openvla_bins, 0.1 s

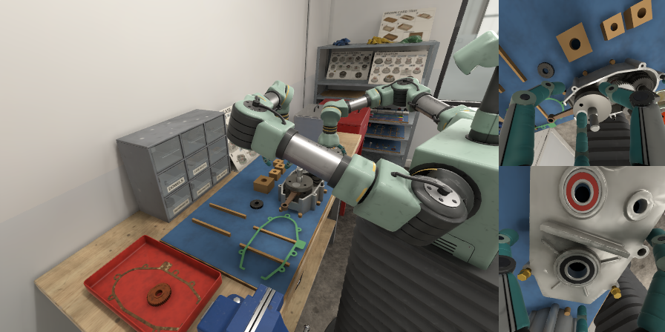R 365 -21 1119, 7 87 48, 71 30 -64, 142, tips 0 -99 136, 86 49 135, -85 49 136. L 111 -17 867, 6 88 47, 42 -45 79, 60, tips 0 38 147, 33 -19 146, -33 -19 146. Base. Camera 567, -6 -88 -47

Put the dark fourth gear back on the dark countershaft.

128 128 128 128 128 128 255 128 128 128 128 128 128 128 128 128 116 142 126 128 132 130 107 128 128 128 128 128 128 128 128 128 128 128 128
